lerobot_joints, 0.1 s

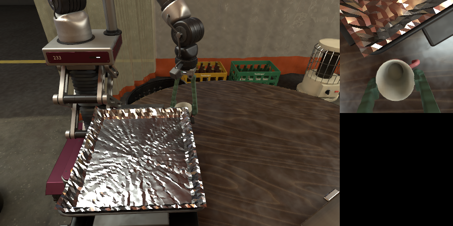R joints -49 57 0 77 -4 44 70, 458 473 88, 4 -1 -100, -31 -95 0, 62. Torso joints 184. Camera 1126 408 540, -82 2 -57, 2 100 0
{"j1.pos": -49.5, "j2.pos": 57.5, "j3.pos": -0.5, "j4.pos": 76.9, "j5.pos": -3.6, "j6.pos": 44.2, "j7.pos": 69.8, "grip.pos": 64, "t1.pos": 184.1}

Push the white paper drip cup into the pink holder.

{"j1.pos": -49.4, "j2.pos": 57.8, "j3.pos": -0.4, "j4.pos": 77.0, "j5.pos": -3.6, "j6.pos": 43.8, "j7.pos": 69.7, "grip.pos": 80, "t1.pos": 184.1}
